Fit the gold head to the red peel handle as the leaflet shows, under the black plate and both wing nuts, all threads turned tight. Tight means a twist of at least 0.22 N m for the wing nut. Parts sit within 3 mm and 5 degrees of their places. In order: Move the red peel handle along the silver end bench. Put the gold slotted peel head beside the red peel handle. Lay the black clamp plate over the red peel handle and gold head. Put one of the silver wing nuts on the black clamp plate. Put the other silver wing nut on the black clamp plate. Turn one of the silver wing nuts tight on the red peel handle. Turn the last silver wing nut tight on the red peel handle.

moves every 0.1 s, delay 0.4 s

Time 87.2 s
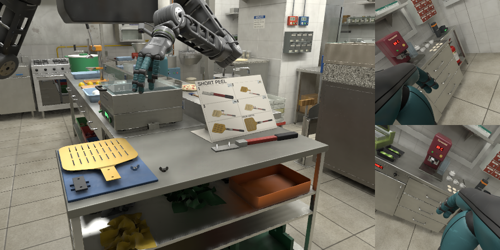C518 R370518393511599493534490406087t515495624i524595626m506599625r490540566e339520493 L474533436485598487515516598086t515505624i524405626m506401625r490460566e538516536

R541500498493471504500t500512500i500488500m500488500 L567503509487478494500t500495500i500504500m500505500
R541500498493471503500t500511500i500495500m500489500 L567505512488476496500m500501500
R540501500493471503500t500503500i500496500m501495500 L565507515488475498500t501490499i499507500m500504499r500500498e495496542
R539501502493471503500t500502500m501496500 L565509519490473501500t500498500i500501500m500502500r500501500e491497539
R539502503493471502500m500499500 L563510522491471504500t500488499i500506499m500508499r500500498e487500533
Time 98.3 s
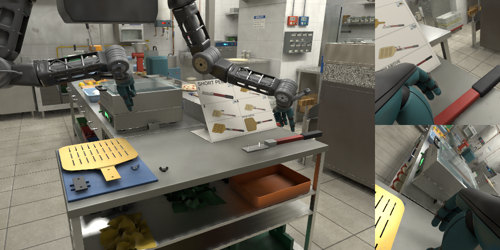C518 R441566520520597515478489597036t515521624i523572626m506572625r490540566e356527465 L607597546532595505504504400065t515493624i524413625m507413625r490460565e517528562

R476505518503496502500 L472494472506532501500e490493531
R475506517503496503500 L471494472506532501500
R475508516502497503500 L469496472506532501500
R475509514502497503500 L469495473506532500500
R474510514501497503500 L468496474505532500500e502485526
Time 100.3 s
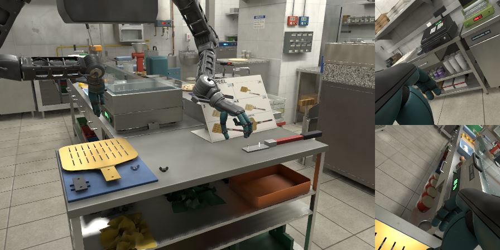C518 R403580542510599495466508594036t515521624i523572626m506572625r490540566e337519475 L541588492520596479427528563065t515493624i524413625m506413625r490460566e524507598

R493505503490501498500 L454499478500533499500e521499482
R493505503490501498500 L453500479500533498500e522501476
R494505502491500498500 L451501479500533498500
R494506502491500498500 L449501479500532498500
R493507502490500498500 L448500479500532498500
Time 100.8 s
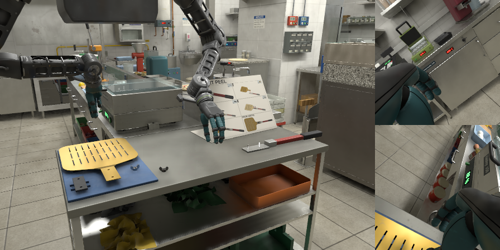C518 R399582543513597479467524591036t515521624i523572626m506572625r490540566e335518479 L517588480510596473474529592065t515493624i524413625m506413625r490460566e532506593

R493507503490501498500 L447501480501531498500
R493508502490501497500 L448502481503529498500
R494508502490500497500 L448502482504528497500
R494508502491500498500 L446503483505527497500
R496508502493500498500 L444504484506527496500e509496416
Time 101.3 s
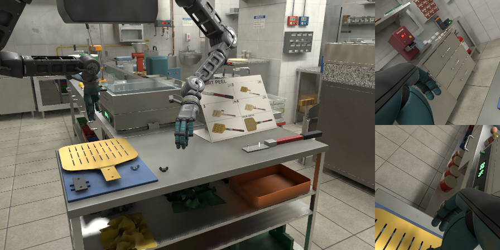C518 R396585544516592463468540586036t515521624i523572626m506572625r490540566e335518483 L491588470499596471528528592065t515493624i524413625m506413625r490460566e542509575

R496507500495500499500 L442505484508527496500e501491406
R498506499497501499500 L441506485510526495500
R499504500 L441508488511524494500
R500502501500500500500 L445510490511521493500
L458512493509515495500
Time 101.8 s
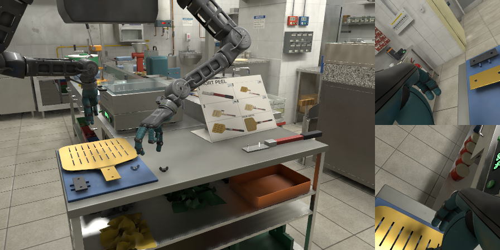C518 R394589544519585450470553579036t515521624i523572626m506572625r490540566e335518487 L462590462493598482569518570065t515493624i524413625m506413625r490460566e548508538

R500500500 L472512496506509496500
L487509499
L494503499501501500500
hold
hold
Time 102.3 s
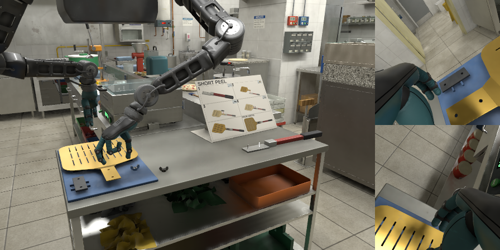C518 R393590544519584449471554579036t515521624i523572626m506572625r490540566e335518487 L439595459500600498589501546065t515493624i524413625m506413625r490460566e533502501

hold
hold
hold
L500500501
L499500502
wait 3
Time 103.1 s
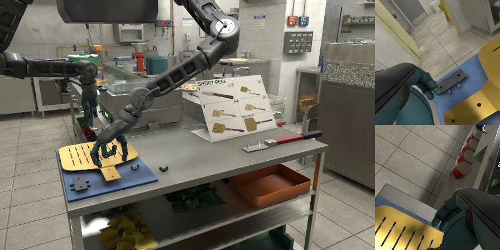C518 R393590544519584449471554579036t515521624i523572626m506572625r490540566e335518487 L437596459500600499589501546065t515493624i524413625m506413625r490460566e531502500

R500511501 L500506499
R500522501 L500513498
R501532501 L500521498501501500500
R500536501 L499525498
R500537501500500500500 L499527498e486514504
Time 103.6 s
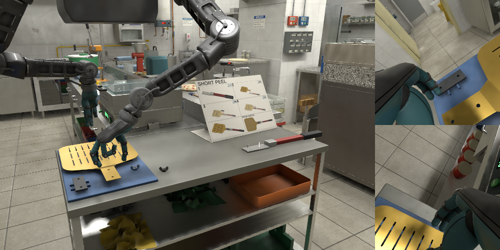C518 R393590544519584450471554579036t515521624i523572626m506572625r490540566e335518487 L437596459500600499589501546065t515493624i524413625m506413625r490460566e531503500

R500533500 L499527499
R500523501 L501522500
R500514500 L501513499
R500506500 L500506500
L500502500
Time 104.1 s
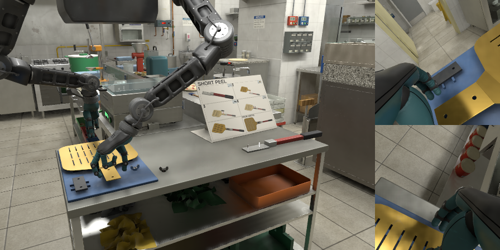C518 R393607545519584449471555579036t515521624i523572626m506572625r490540566e341522489 L436608458500600500589500545065t515493624i524413625m506413625r490460566e524508500

Ri501503500
Ri501504500
hold
Ri501504500m500502500
Ri501505501m500502501
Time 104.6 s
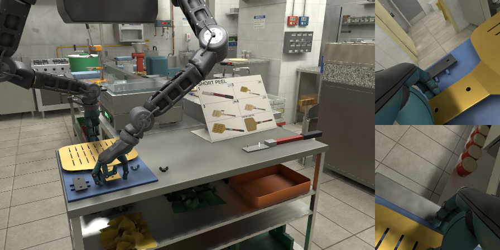C518 R393612545519584449471554579035t515521624i523570625m506572625r490540566e342522489 L437613458500600500589500545065t515493624i524413625m506413625r490460566e522509500

hold
Ri500505501
Ri500506501m500502501
hold
R501501498m500503501 Lt500487500i500512500m500512500
R501501497499500500500 L500500501500500499500
R502501495i501507501 Lt500488500i500512500m500512500
R503501494 Lt500498500i500501500m500501500
R504501493 Lt500493499i500503499m500503499r500500498
R504502492 Lt501487498i499505499m500506498r500500497
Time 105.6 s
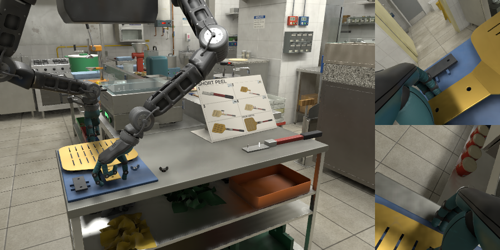C518 R394611545519584450471554579036t515521624i524572625m506573625r490540566e342522489 L437613458500600500589500545047t515484624i524422625m506422626r490460566e522509500

R503502493 Lt501483497i499508499m500509498r500500497
R502503493i500504500m499500499 Lt501486497i499509499m500507498r500500497
Ri500503500 Lt501490498i500510498r500500497
Lt500495499i500507499m500501500
R501502497i500503501m500499500 Lt500498500i500505500m500499501r500500497
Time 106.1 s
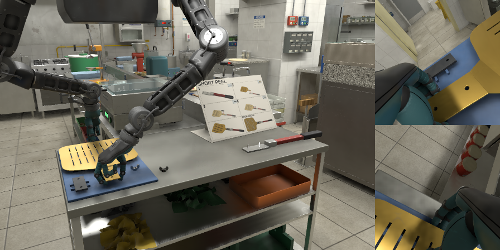C518 R395611543519584450471554579038t515521624i524574625m506574626r490540566e342522488 L437613458500600500589499545031t515474623i523427625m506431624r490460564e522509500

Lt500499500i500503500m500498501
Lt499500500i500503500m500498501r500499498
Rm501499500 Lt500501500i500502500r500498500
Lm500498501r500499501
Lr500500502
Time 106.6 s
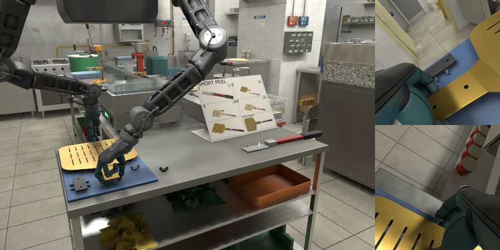C518 R395611543519584449471554579037t515521624i523573625m506574625r490540566e342522488 L436613458500600500589500545030t515475624i524428625m507432624r490460559e522509500

Ri501503501 Lt500500501r500501503
Lr500501503
Lt500499500i500501500
L500499499t500499499r500500502
Rm499499500 L501499499
hold
L501499499t500499500m500499500r500500501
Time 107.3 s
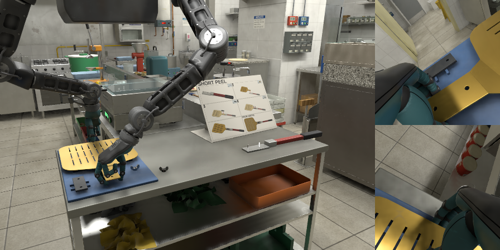C518 R395611543519584449471554579037t515521624i524572625m507573625r490540566e342522488 L437613458500600500589499545035t515478624i524428626m507430625r490459563e522509500

Rm500499500
hold
Rt500505500i500496501
Ri500495500
Rt500505500i500500499
Rt500504500i500502499m500501500
Rt500504500
R500500499t500504500
Rt500504500
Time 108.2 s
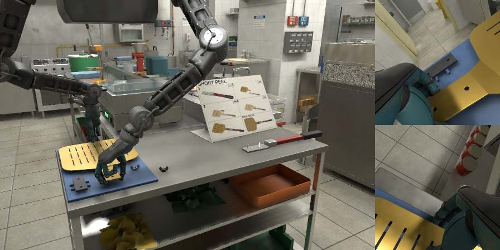C518 R395612542519584449471554579030t515526624i524570626m506571625r490540566e342522488 L437613458500600500589499545035t515479624i524428626m507429625r490459564e522509500

Rt500504500
hold
Rt500504500
hold
Rt500504500
Rt500503500
Rt500504500
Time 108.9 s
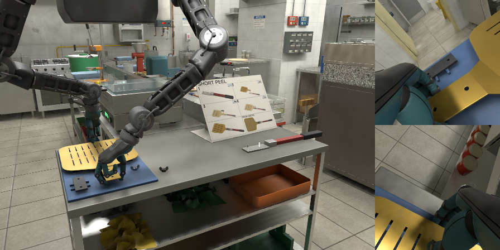C518 R395611542519584449471554579024t515533624i524571625m506572625r490540566e342522488 L437612458500600500589499545035t515479624i524428626m507429625r490459564e522509500

hold
Rt500503500
Rt500503500
Rt500504500
Rt500500499m500499500
